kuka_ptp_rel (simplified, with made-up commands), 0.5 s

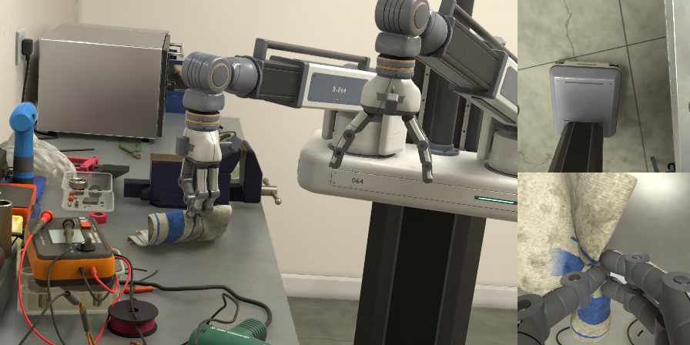R joints 30 98 91 0 -97 -77, 489 -428 985, 0 -1 -100, 69 72 0, 0, tips 0 -7 145, 12 6 147, -12 4 147. L joints -29 110 186 0 -110 119, 549 -109 1123, 0 0 -100, 0 -100 0, 126, tips 0 75 145, 12 -74 147, -12 -74 147. Torso joints 653. Camera 1917 -73 1456, -95 -16 -26, -19 98 9

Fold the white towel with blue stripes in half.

R: PTP_REL {A1 -6.68, A2 -5.24, A3 14.3, A4 -0.06, A5 5.24, A6 6.68}
